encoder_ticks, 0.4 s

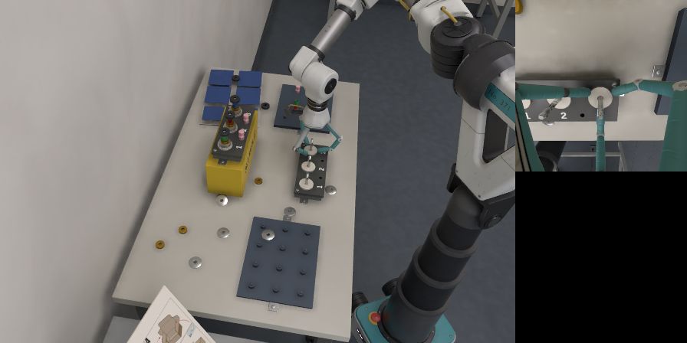R joints 70 103 -110 121 -109 55 -6, 209 -446 11, 0 0 -100, -87 -49 0, 41, tips 0 -26 166, 24 13 167, -24 13 167. Torso joints 480. Base. Camera 743 461 1063, -25 -63 -74, -94 35 2
2847,3223,799,3426,809,2669,1975,41,0,-26,166,24,13,167,-24,13,167,480,0,0,2048

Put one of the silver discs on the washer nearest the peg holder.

2895,3240,859,3478,851,2774,1928,42,0,-27,167,23,13,167,-24,14,167,481,0,0,2048
